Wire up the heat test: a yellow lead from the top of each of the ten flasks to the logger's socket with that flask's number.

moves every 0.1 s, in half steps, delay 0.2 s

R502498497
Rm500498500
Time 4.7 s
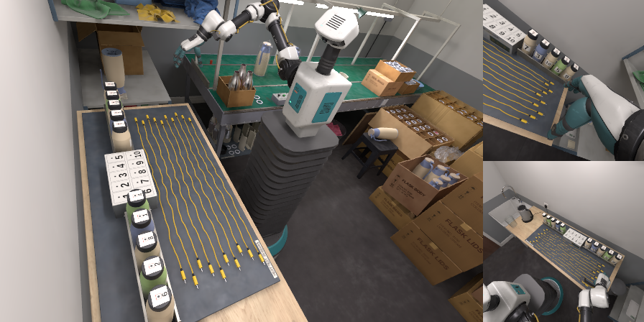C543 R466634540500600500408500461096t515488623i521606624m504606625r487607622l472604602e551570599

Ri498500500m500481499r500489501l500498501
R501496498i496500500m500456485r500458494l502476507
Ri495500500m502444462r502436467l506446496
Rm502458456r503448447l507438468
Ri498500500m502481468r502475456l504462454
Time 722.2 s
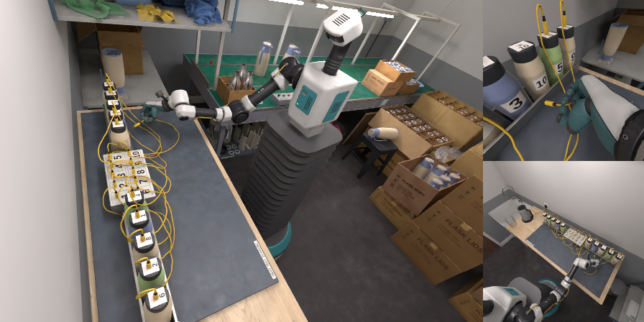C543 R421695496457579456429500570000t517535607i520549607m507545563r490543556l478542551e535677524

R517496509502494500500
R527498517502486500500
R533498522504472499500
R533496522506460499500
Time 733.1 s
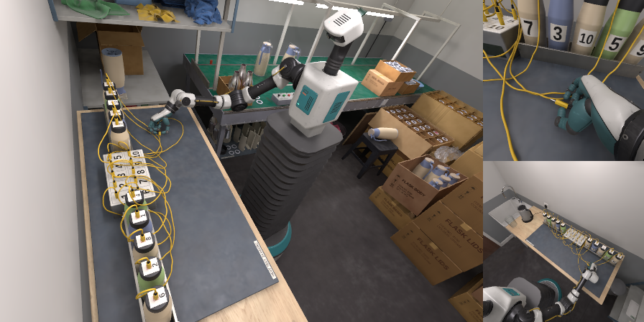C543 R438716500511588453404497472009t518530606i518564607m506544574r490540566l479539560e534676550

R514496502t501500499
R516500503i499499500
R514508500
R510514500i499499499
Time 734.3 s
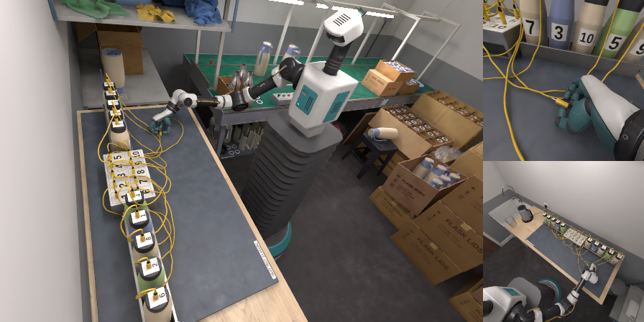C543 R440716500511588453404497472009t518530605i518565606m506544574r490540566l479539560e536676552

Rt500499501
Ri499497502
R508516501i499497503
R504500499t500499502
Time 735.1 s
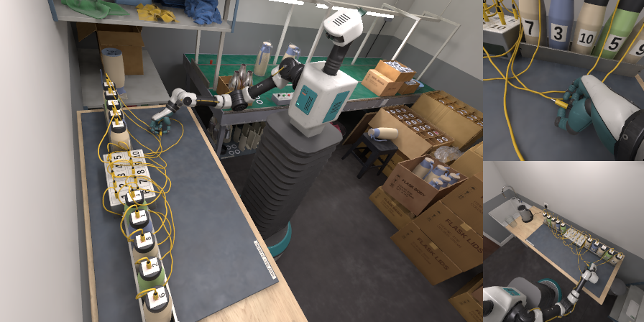C543 R440715501512588454404499472009t518529607i517563609m506544574r490540566l479539560e535676552

Ri500501498
hold
R504496499i500501499
hold
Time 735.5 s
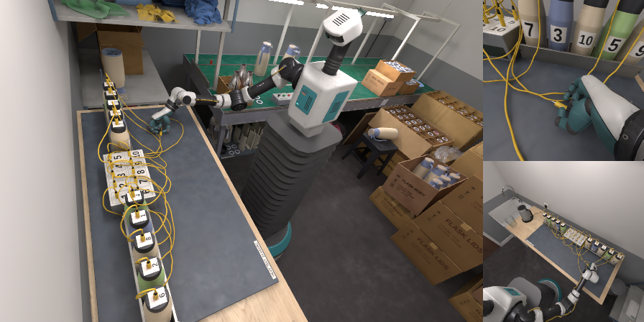C543 R440714500513588454404500472009t518530606i518563608m506544574r490540566l479539560e534676552

hold
R510496500500510500500
R518496499500518500500
R516498499500514500500
R508498499
R502502500
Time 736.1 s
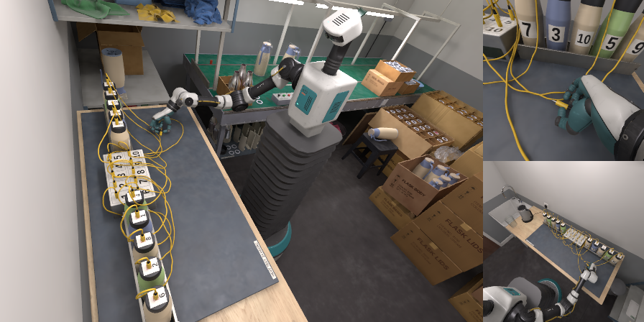C543 R441714500510588453402500478009t518530606i518564608m506544574r490540566l479539560e537677553

R502508500
R502510498
R504508499
R504508499
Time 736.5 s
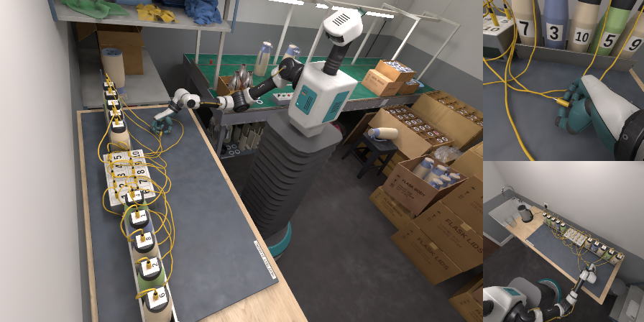C543 R441715500509588453402500481009t518530606i518564608m506544574r490540566l479539560e538678553

R506514499
R508518501
R508522501
R508522501t499499501
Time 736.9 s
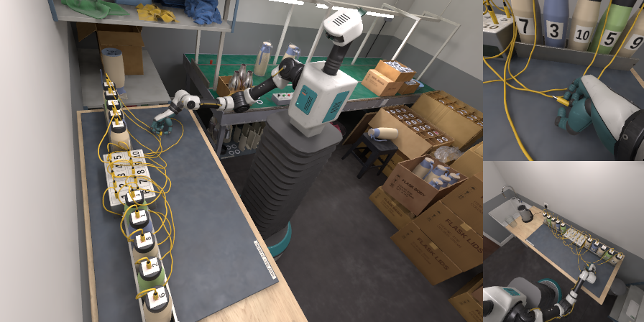C543 R441716500508588452402499481009t518530606i518564607m506544574r490540566l479539560e538679552

Ri499500501
Rt498498502
hold
hold
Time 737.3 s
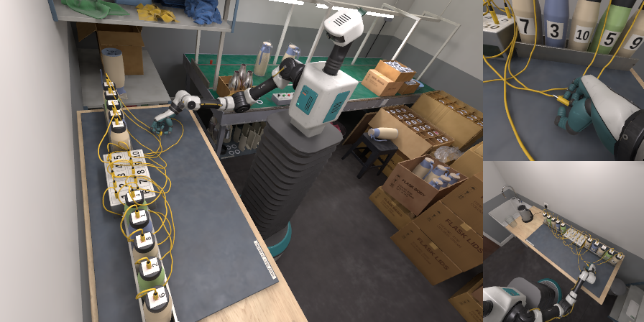C543 R442716500508587452402498480008t519531605i518565607m506544574r490540566l479539560e539679553

Rt498497502
Rt499503502i500501501
Rt499503501
hold
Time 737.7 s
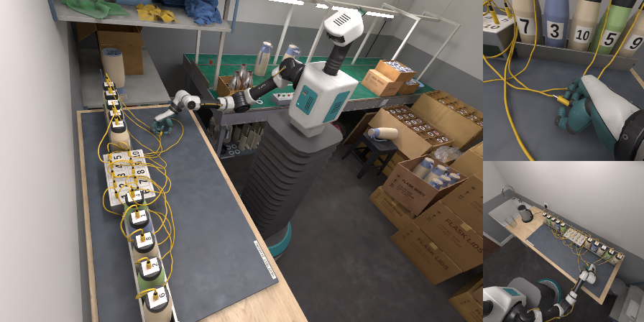C543 R442716500508587452402498480008t518531605i518565607m506544574r490540566l479539560e539679553

R504522499t499502501
R504522499
Rt498499501
Rt499502499i500495499m500500498r500500499l500500499
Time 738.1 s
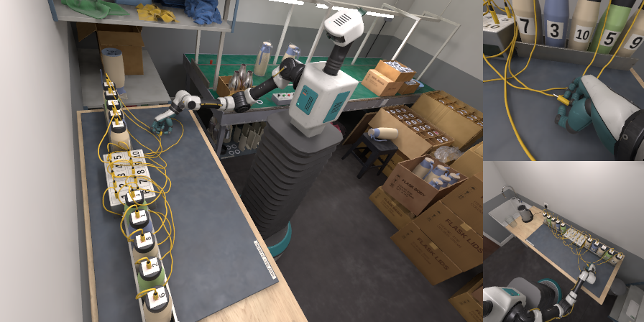C543 R442716501508587452402498480007t519533605i518566607m506544574r490540566l479539560e539679553

Rt499507497i501490497m500500497r500500497l500500497
Rt500511495i502487495m500500497
Rt500510496m500500497r500500497l501500497
Ri501492497m500500497r500500497l501501497
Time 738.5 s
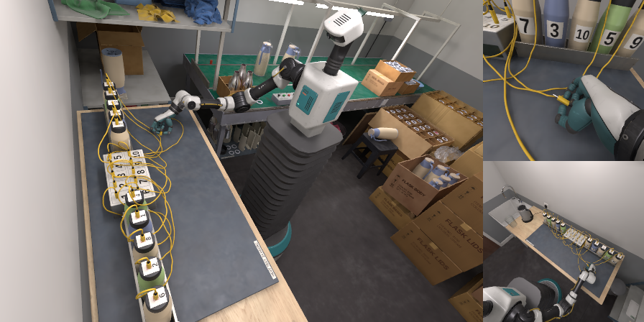C543 R442717501508588452402498481003t519536604i519563606m506544573r490540565l479539558e539679553

Ri500492498m500500497
Rt499508497i500491497m500500497r500500497l500500498
Rt500508497m500500497r500500497l500500498
R508512499t500509497i501490497m500500497l500500498
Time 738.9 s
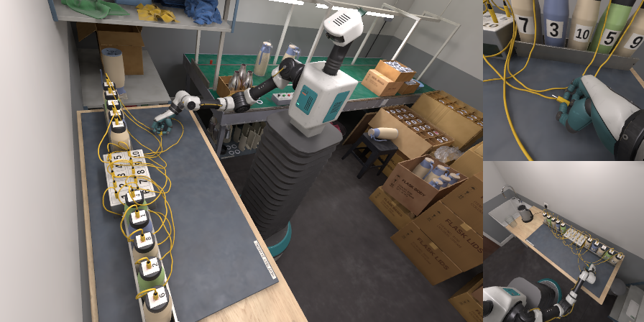C543 R442717501507588452402498481000t519539603i519560605m506544569r490540561l479540555e539679553

R506504501
R506496501t501509496m500500497r499501498l500501499
R504488499
R502472498t501510495i502489495m500501498l500501499
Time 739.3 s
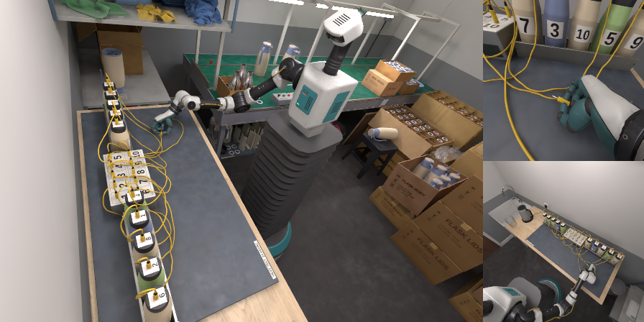C543 R442716500508588452402498480000t518539604i518560605m506544565r491540558l479540553e539679553

R500450498t501509496i502490496r500501499l500501499
R500436498505494509500t500505498i501494498m500501499
R502432498514484523500t500503499i501495498r500502499l500501499
R501436496521476532500
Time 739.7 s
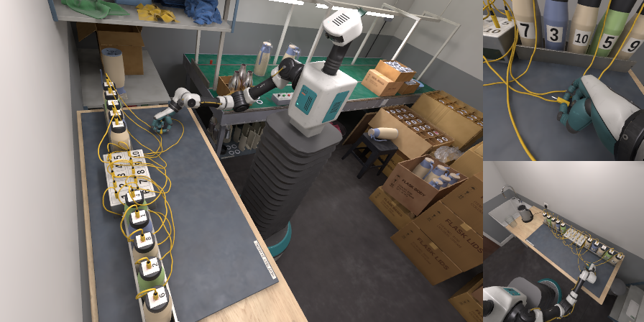C543 R442713500509588453402500481000t518539604i518560606m506544563r490541557l478541552e538678554

R499442494524472537500
R495444491526470539500
R494446489526470539500
R490446486526470539500
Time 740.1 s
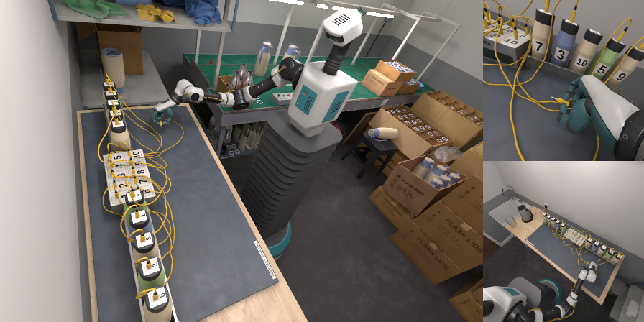C543 R441701500499593463406486468000t518538605i518560607m506545562r490543556l478542551e537677556

R490448486526470539500
R490448486524470539500
R490448486524470539500
R490448486526470539500
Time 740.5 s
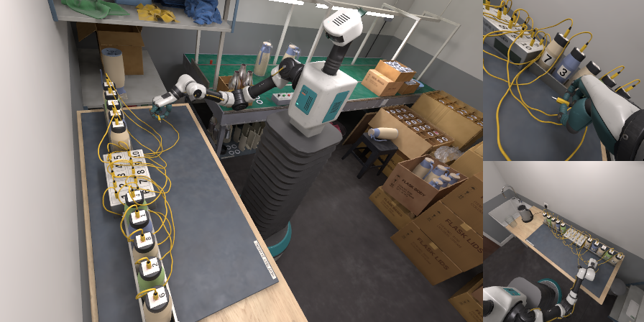C543 R438689499476595480425469442000t518538605i518560607m506545562r490543556l478542551e536676554

R491448484526470539500
R489448484526472539500
R489450484524472539500
R491450484523470541500t501505498
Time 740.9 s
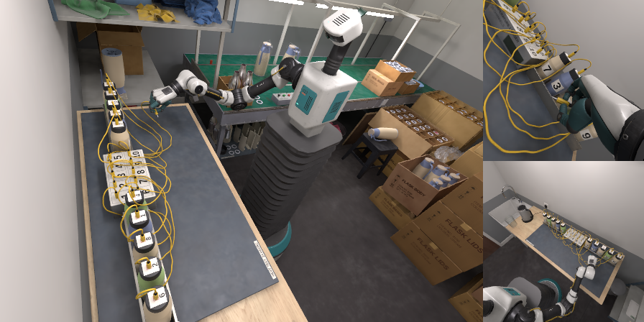C543 R434678496453588489449463422000t518538605i518560607m506545562r490543556l478542551e534675552

R490448486525470541500
R490450486526470539500t501506497i501493497
R488448486526470539500t501505498i501494498
R488450486526470539500t501506497i501493497
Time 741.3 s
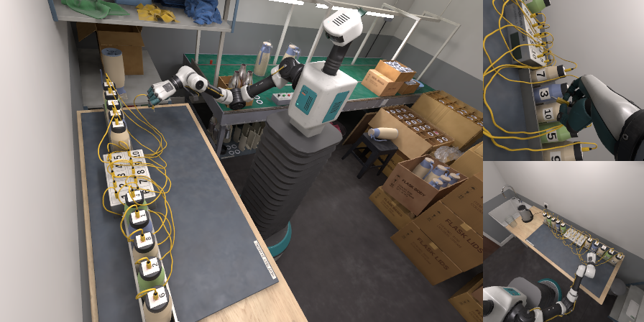C543 R430668493432573491477468408000t518538605i518560607m506545562r490543556l478542551e532673551

R490450486525470541500t501508496i502492496
R492454486524472537500t501509495i502491495
R492458488521476532500t501510494i502490494
R494466491516482525500t501509496i501491495
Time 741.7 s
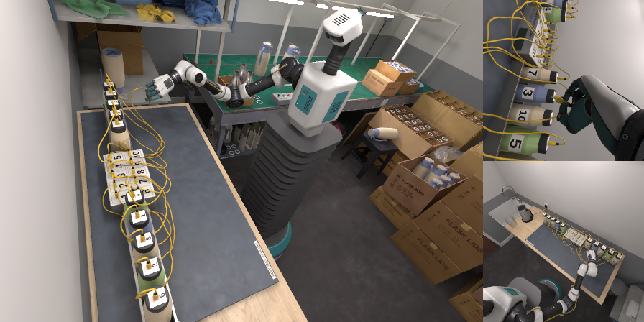C543 R427658490416553487505483402000t518538605i518559608m506545562r490543556l478542551e528670550

R495472493511486518500t500504498i500495497
R499480494508490512500
hold
R504494499t501505498
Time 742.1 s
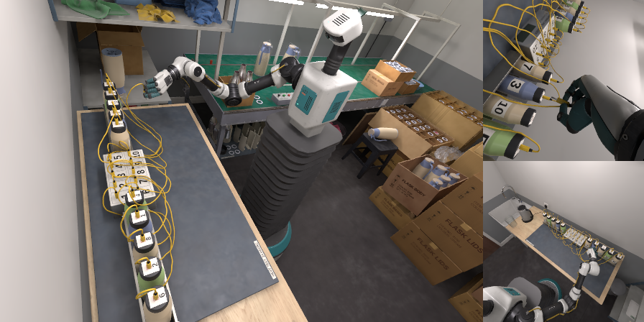C543 R425650488410539480521498402000t518538605i518559607m506545562r490543556l478542551e525667549

hold
hold
hold
hold
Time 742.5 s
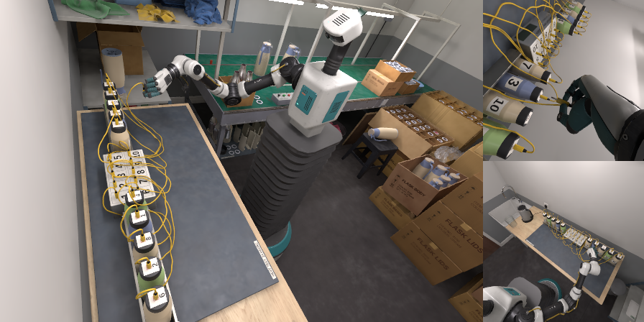C543 R424649487410537479523500403000t518538605i518559607m506545562r490543556l478542551e525666549

R502496498
B501496500
B505485500
B510471501
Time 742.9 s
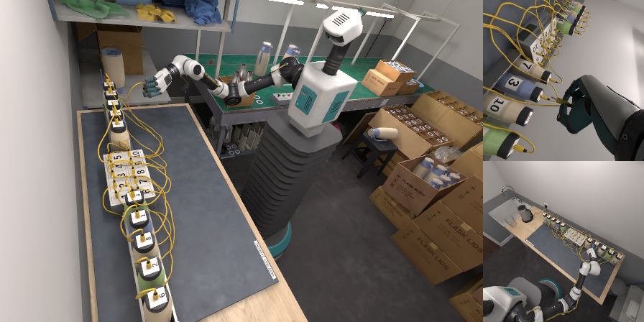C543 R424649487410537479523500403000t518538605i518559607m506545562r490543556l478542551e525666549

B513461502
B514458502
B512464501
B508478500
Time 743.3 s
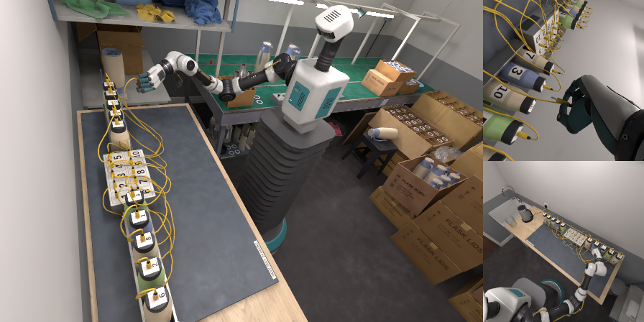C543 R414649495410537479523500403000t518538605i518559607m506545562r490543556l478542551e515666555

hold
hold
hold
hold
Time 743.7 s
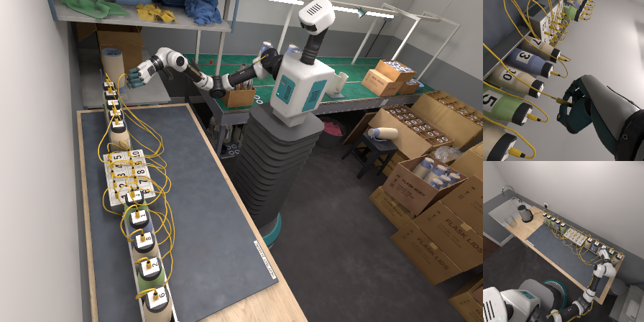C543 R405650500410538478523500403000t518538605i518559607m506545562r490543556l478542551e506667561

hold
hold
hold
hold
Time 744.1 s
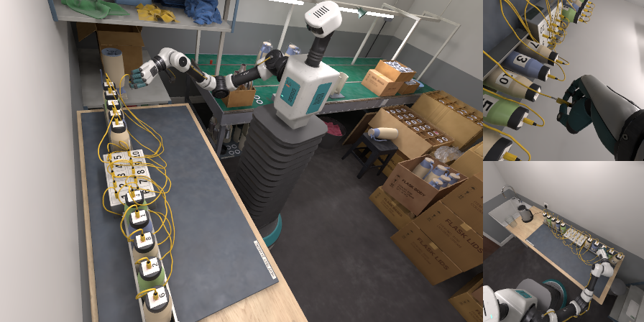C543 R407649500410537478523500403000t518538605i518559607m506545562r490543556l478542551e507666561

hold
hold
hold
hold
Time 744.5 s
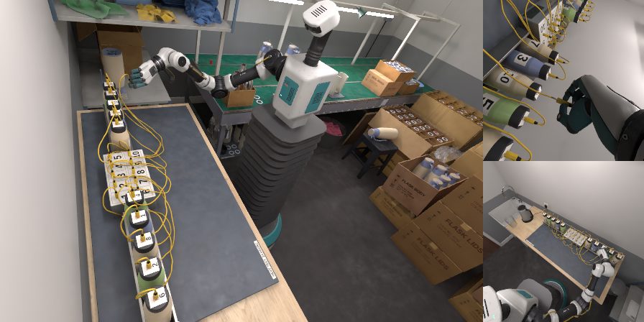C543 R407649499410537478523500403000t518538605i518559607m506545562r490543556l478542551e506666561

hold
hold
R504494499
R500492502
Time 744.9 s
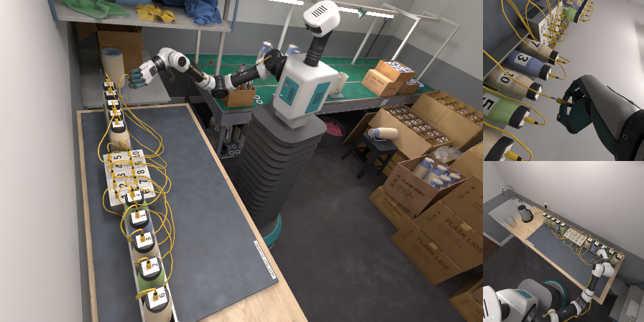C543 R406649500410537478523500403000t518538605i518559607m506545562r490543556l478542551e506666561

R485488514
R466484518
R445484502
R438488475
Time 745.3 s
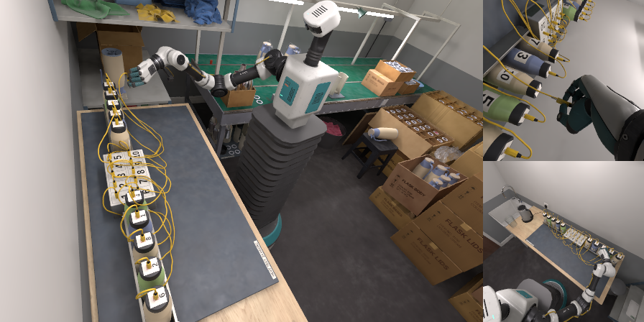C543 R404648501410537478523500403000t518538605i518559607m506545562r490543556l478542551e506665562

R457498444500500502500
R482508432t501507497i501494497
R498516443i501493497
R503516462t501505498i501495498
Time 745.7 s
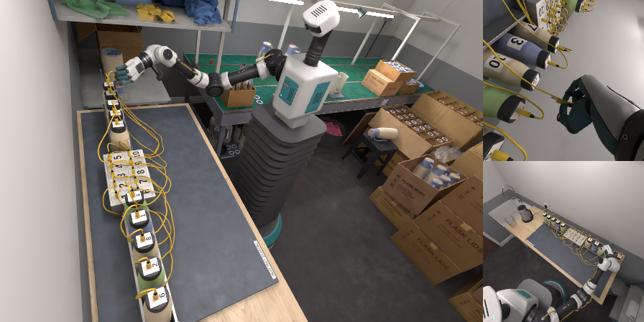C543 R393648495410537478524500403000t518538605i518559607m506545562r490543556l478542551e500659551

R504520476
R501518482i501495497
R502512490
hold
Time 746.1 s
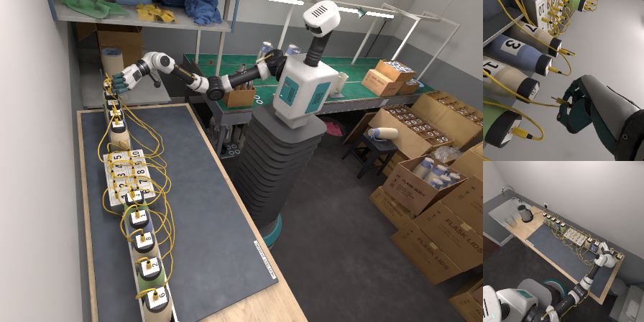C543 R393652487410537478523500403000t518538605i518559608m506545562r490543556l478542551e500659542

hold
R504494499
hold
hold
hold
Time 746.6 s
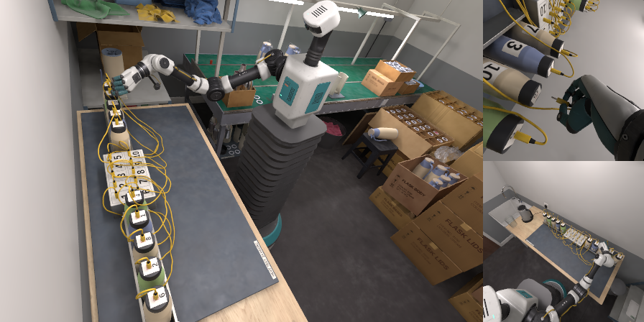C543 R392653487410537478523500403000t518538605i518559607m506545562r490543556l478542551e501660541

hold
hold
R506494499
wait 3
R493514503501502504500
R487528506501502506500
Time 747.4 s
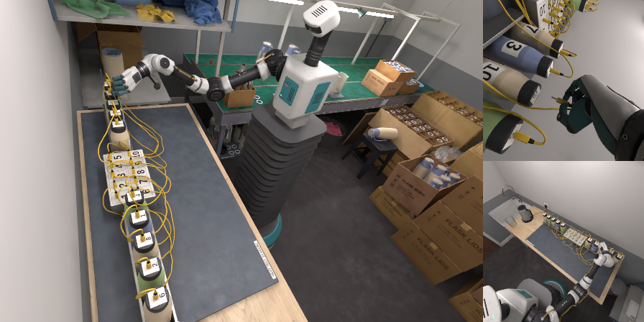C543 R393653486410537478523500403000t518538605i518559607m506545562r490543556l478542551e501660541

R489532504501500506500
R498522502
R502512500502500502500
hold
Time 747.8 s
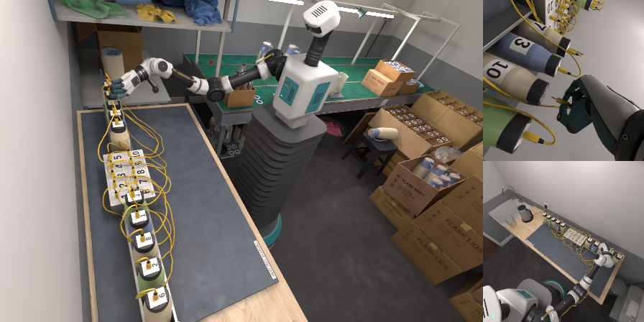C543 R390658487408534479523501403000t518538605i518559607m506545562r490543556l478542551e501660541

hold
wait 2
R505498497
R505500497
R505504497
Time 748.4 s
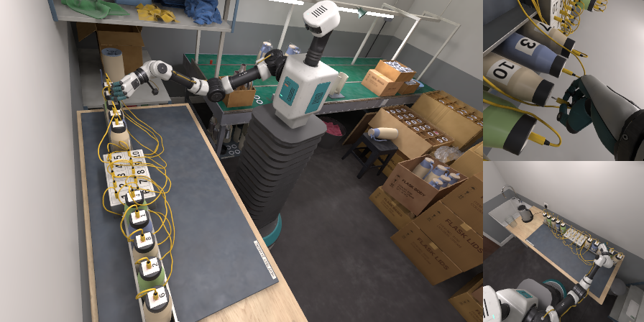C543 R390660487408533479523502403000t518538605i518559607m506545562r490543556l478542551e502661542

R504504499
R504506499
R502506500
R502504500
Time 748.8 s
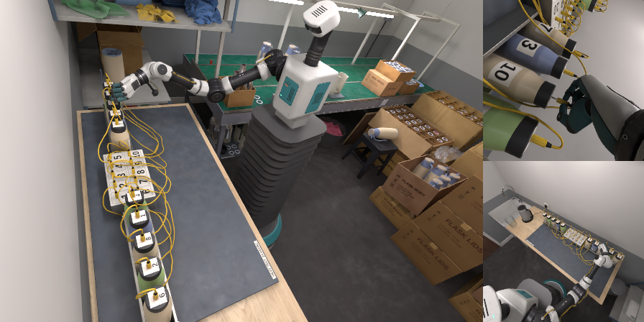C543 R390661487408533479523502403000t518538605i518559607m506545562r490543556l478542551e502662541

Rt500505498i501494497
Rt501507497i502493496
Rt501508496i502491495
R504500499t502509495i502490494
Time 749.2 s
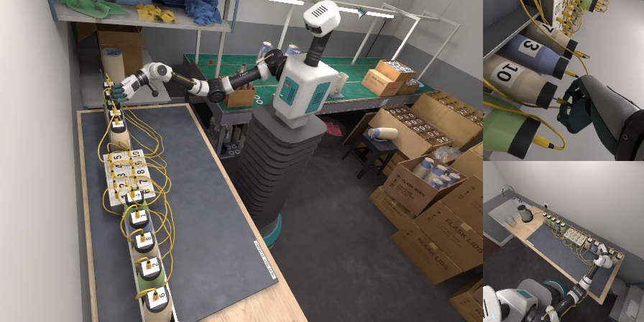C543 R390662487408533479523502403000t517538605i518559607m506545562r490543556l478542551e502662541

Rt502510495i502489494
R504500501t502512494i502488494
hold
R504500501498500500500t503517489i502482489m500500501l500500501
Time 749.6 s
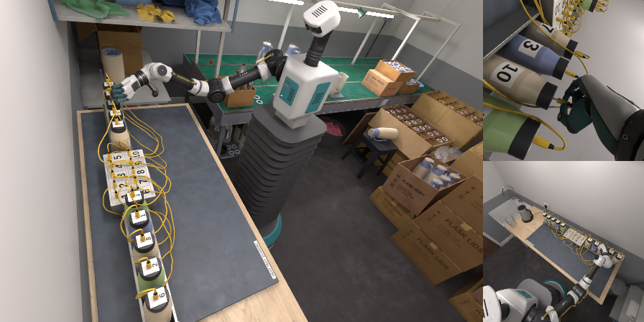C543 R390662487408533479523502403000t517539605i519559607m506545562r490543556l478542551e502662541

R504502503496500499500t504521486i504479486
R504502503494500499500t504522485i504479485
R504506503494500499500i504478485l501500500
R504508501
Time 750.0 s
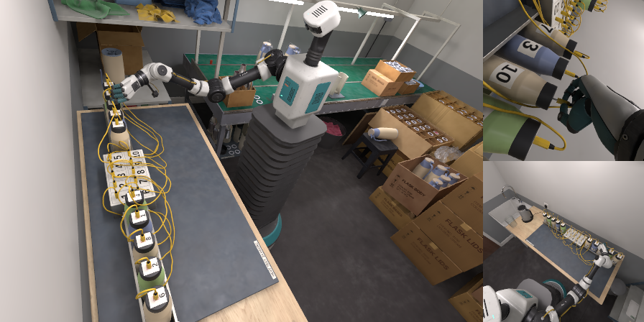C543 R390662487408533479523501403000t517539605i519559607m506545563r490543556l478542551e502662542

R502510500m500500499
R502512500
R502516502497500495500
R504514503494500497500
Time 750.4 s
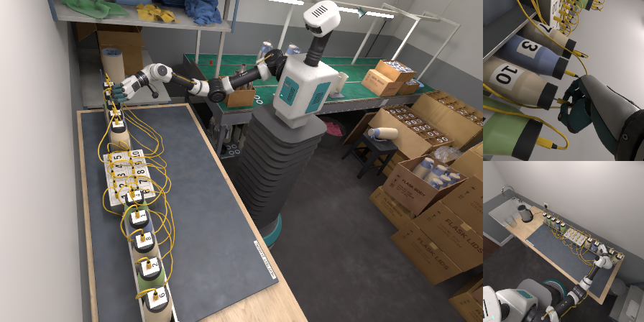C543 R390663487408532478523497403000t516539605i518559607m506545563r490543556l478542551e502662543

R503516505494500499500
R506518503497500504500
R506518501504500509500
R506518499511500508500
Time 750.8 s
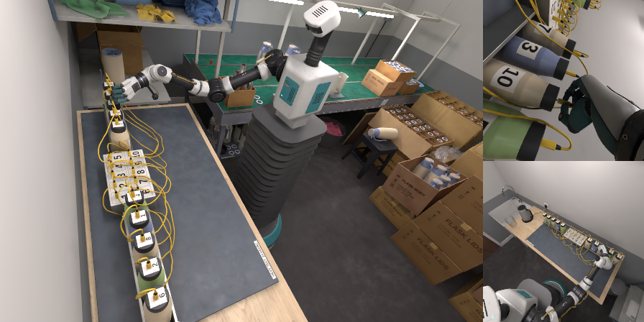C543 R390664487408532476523493403000t515540605i518559607m506545562r490543556l478542551e502663543

R502516498516500499500
R500516498514500488500
R500516500503500482500
R500518502496500489500t507522484
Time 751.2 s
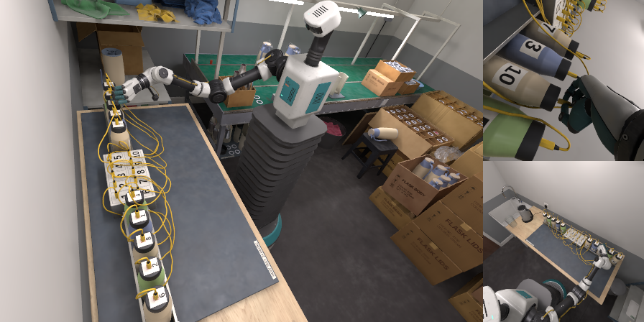C543 R390664487407529478523499403000t515540605i518559607m506545562r490543556l478542551e503663543

R503518505496500499500
R506518503499500506500
hold
hold
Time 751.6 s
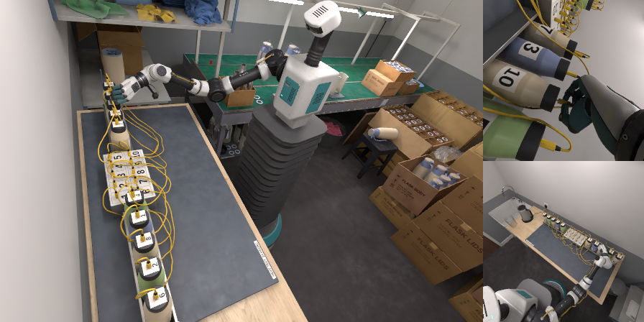C543 R390664487409534478523497403000t515540605i518559607m506545562r490543556l478542551e502662542

hold
R502512502499500494500
R499508504496498489500
R499508504494498489500
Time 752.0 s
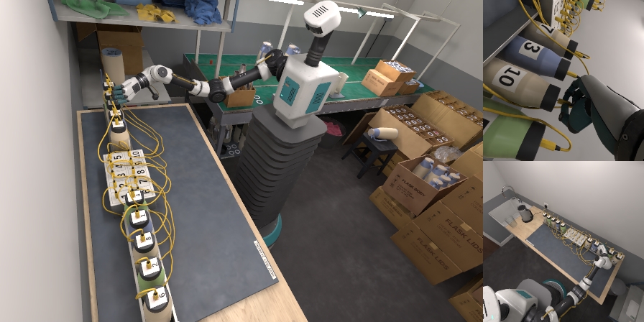C543 R390664487408532478523496403000t515540605i518559607m506545562r490543556l478542551e503663543

R499512504494500491500
R501516504491500494500
R505518505492500501500
R508520503500500510500
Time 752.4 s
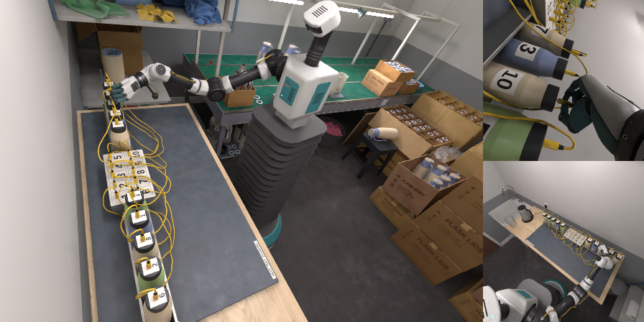C543 R390664487410536475523490403000t515540605i518559607m506545562r490543556l478542551e501661543

R508520499513500517500
R507520497521500508500
R503520494524500492500
R500520498512500480500t508522484i505479485
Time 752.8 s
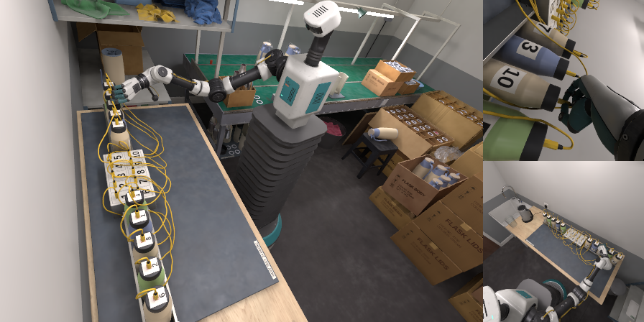C543 R390664487407529476523493403000t515540605i518559607m506545562r490543556l478542551e503663545

R498520502498500477500
R501518504494500491500
R506514503495500505500
R506514503498500510500
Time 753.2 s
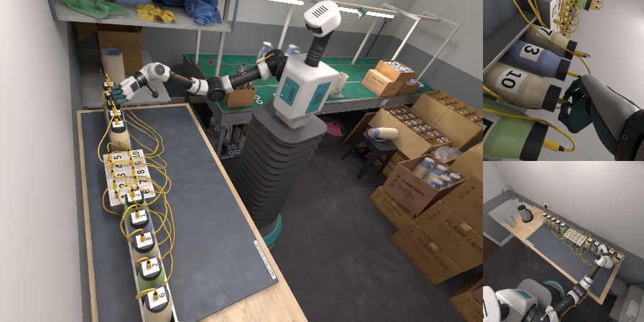C543 R390666487411540477523495403000t516540605i518559607m506545562r490543556l478542551e501660541

R506514503499500504500
hold
hold
R504506501
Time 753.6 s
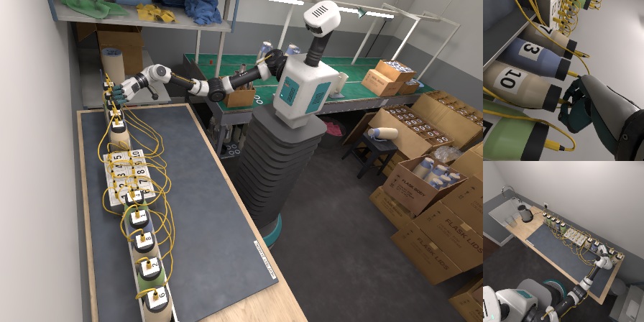C543 R390665487409535476523493403000t516540605i518559607m506545562r490543556l478542551e502662543

R504500501
R504494501
R504490501
R504490501
hold
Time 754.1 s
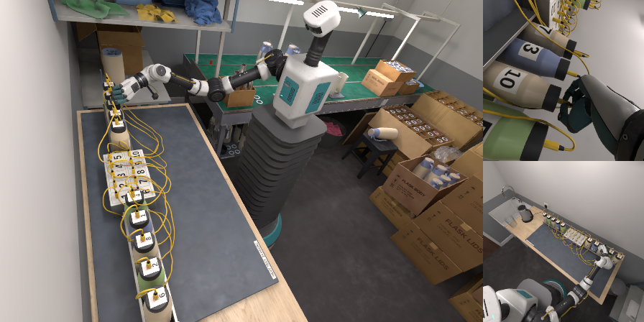C543 R390665487410536476523494403000t517540605i518559607m506545562r490543556l478542551e502662543

hold
Rt503512493i502489494
Rt499500500i500499500
R504494501t500498500i500502500
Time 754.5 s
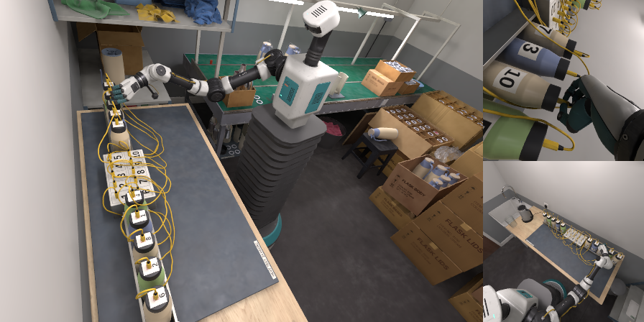C543 R390665487410536477523494403000t518539605i518559607m506545562r490543556l478542551e502662543

Rt500496500i500504500
Rt500493500i499505499m500499503r500499502l500499501
Rt500492501i499505500m500498507r500497503l501498505
Rt500495501i500502500m500498508r500498506l500499503
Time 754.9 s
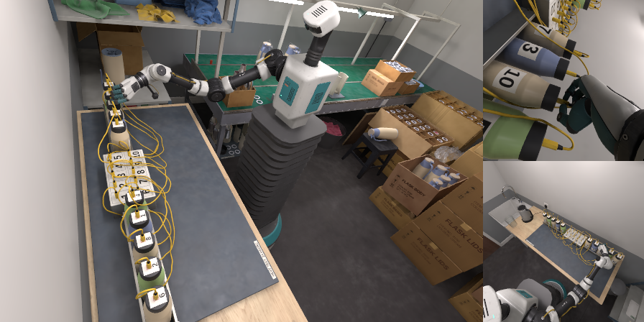C543 R390665487409535477523494403001t518537606i518562608m506545562r490543556l478542551e502662543

Ri500499500m500499507r500499504l501498505
Rm500501505l500499504
Rr500500502
R506498501r500500502
